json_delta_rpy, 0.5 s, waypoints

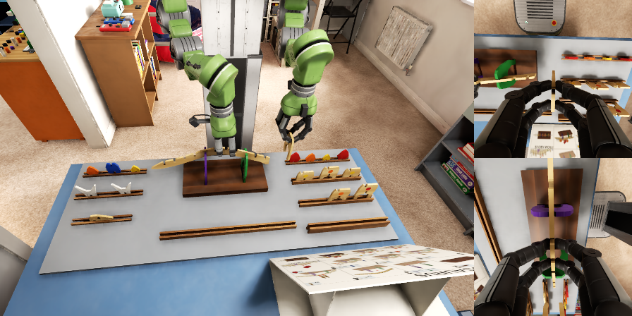R 456 -69 149, 0 7 -100, -100 0 0, 0, tips 18 -8 145, 18 8 145, -18 8 145, -18 -8 145. L 455 126 202, 0 0 -100, 0 100 0, 0, tips 18 8 145, 18 -7 145, -18 -7 146, -18 8 146. Base. Camera 987 -115 698, -67 10 -74, 11 99 4

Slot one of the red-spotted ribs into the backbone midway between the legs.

{"right": {"position": {"x": 0.0, "y": -5.3, "z": -6.0}, "rotation": {"roll": 2.1, "pitch": 0.1, "yaw": 0.0}, "thumb": {"thumb_x": 0.0, "thumb_y": 23.7, "thumb_z": -14.1}, "index": {"index_x": 0.0, "index_y": -35.1, "index_z": -23.1}, "middle": {"middle_x": 0.0, "middle_y": -34.0, "middle_z": -22.9}, "ring": {"ring_x": 0.0, "ring_y": 34.9, "ring_z": -23.0}}, "left": {"position": {"x": 0.1, "y": -0.1, "z": 0.0}, "thumb": {"thumb_x": -0.1, "thumb_y": -22.3, "thumb_z": -12.2}, "index": {"index_x": 1.0, "index_y": 34.7, "index_z": -23.9}, "middle": {"middle_x": 1.0, "middle_y": 37.0, "middle_z": -26.0}, "ring": {"ring_x": 0.0, "ring_y": -36.0, "ring_z": -25.9}}, "base": {"forward": 0.1, "left": 0.1, "turn_left": 0.0}}
